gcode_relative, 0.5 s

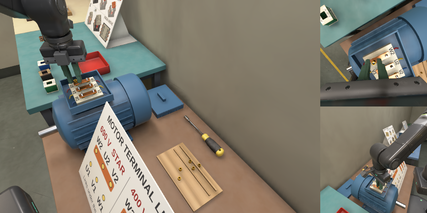R 443 271 258, 0 0 -100, 79 -61 0, 17. Base. Camera 270 -278 629, 52 49 -70, 69 -72 1

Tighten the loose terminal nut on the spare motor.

G91 G1 X-0.2 Y-0.4 Z-0.1 A-0.2 B0.1 C36.4 S16.2
